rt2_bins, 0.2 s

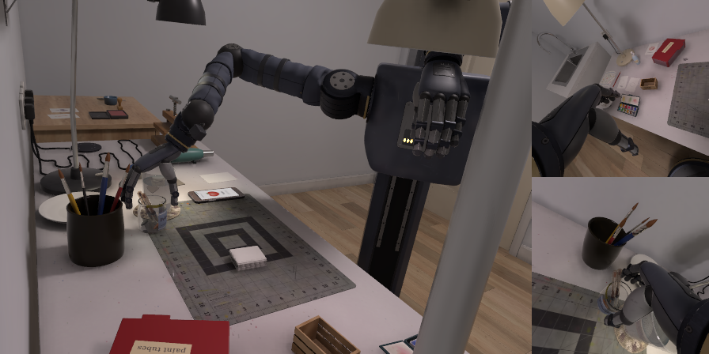R 415 -579 70, 11 8 -99, 58 -82 0, 83, tips 15 -2 124, 21 96 125, 4 96 125, -12 97 122, -28 96 107. L 438 -58 310, 0 0 -100, -100 0 0, 96, tips 15 12 123, 21 -106 124, 4 -106 125, -13 -107 122, -28 -104 102. Camera 1129 -154 454, -91 -21 -35, -27 96 11

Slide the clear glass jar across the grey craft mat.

0 129 129 120 128 128 128 98 128 135 128 128 121 128 128 121 128 128 121 128 128 120 129 128 128 128 128 128 128 0 128 128 128 128 128 128 128 128 128 128 128 128 128 128 128
